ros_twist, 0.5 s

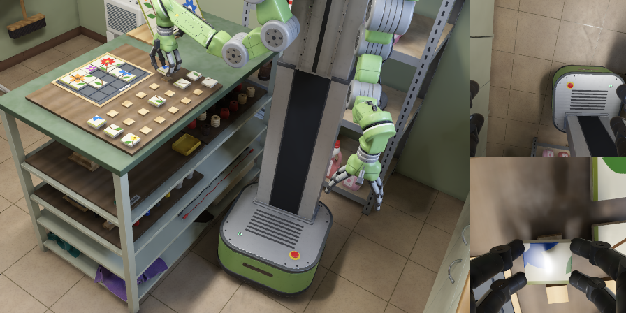R 60 -535 64, 0 0 -100, 27 96 0, 41, tips 18 -29 146, 18 29 146, -18 28 146, -18 -29 146. L 369 272 50, 0 0 -100, 0 -100 0, 126, tips 18 74 147, 18 -74 147, -18 -74 147, -18 74 147. Base. Camera 1449 265 1034, -71 -25 -66, -40 91 8

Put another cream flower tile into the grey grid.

right_twist: {linear: {x: 0.011, y: -0.075, z: 0.002}, angular: {x: 0.00, y: 0.00, z: -1.54}}
right_gripper: {position: 0.026}
right_thumb: {thumb_x: 0.000, thumb_y: 0.000, thumb_z: 0.000}
right_index: {index_x: 0.000, index_y: 0.000, index_z: 0.000}
right_middle: {middle_x: 0.000, middle_y: 0.000, middle_z: 0.000}
right_ring: {ring_x: 0.000, ring_y: 0.000, ring_z: 0.000}
left_twist: {linear: {x: 0.000, y: 0.000, z: 0.000}, angular: {x: 0.00, y: 0.00, z: 0.00}}
left_gripper: {position: 0.126}
left_thumb: {thumb_x: 0.000, thumb_y: 0.000, thumb_z: 0.000}
left_index: {index_x: 0.000, index_y: 0.000, index_z: 0.000}
left_middle: {middle_x: 0.000, middle_y: 0.000, middle_z: 0.000}
left_ring: {ring_x: 0.000, ring_y: 0.000, ring_z: 0.000}
cmd_vel: {linear: {x: 0.000, y: 0.000}, angular: {z: 0.000}}
